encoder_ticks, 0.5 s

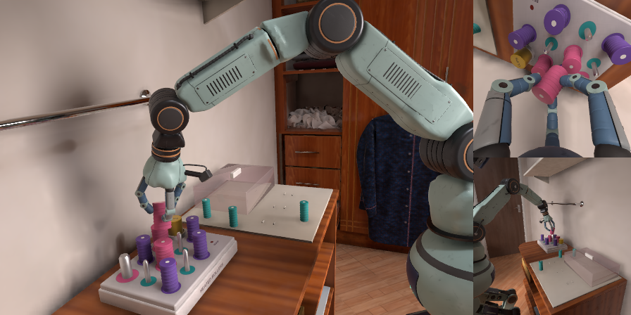R joints -28 31 78 -26 52 -40, 572 233 176, 30 -13 -94, 16 98 -9, 37, tips 0 -29 146, 19 11 145, -24 14 146. Torso joints 149. Base. Camera 104 786 486, 42 -87 -27, -91 -42 -7
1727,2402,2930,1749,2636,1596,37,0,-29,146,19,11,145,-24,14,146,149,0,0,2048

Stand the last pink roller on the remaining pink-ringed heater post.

1623,2558,2719,1567,2731,1641,20,0,-22,144,17,10,144,-17,6,144,149,0,0,2048
